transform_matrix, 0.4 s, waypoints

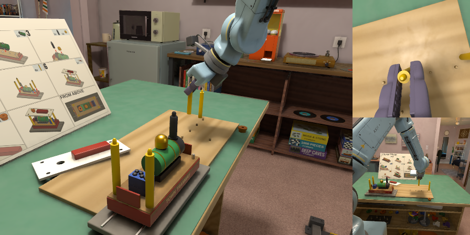R 585 -273 119, 63 -4 -78, -5 -100 1, 10. Camera 326 352 295, 40 -84 -36, -89 -45 4
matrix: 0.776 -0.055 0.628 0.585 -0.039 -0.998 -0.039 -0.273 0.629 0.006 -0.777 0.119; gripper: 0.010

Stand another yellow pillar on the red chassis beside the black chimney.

matrix: 0.729 0.353 0.587 0.553 0.278 -0.936 0.217 -0.119 0.626 0.005 -0.780 0.155; gripper: 0.006
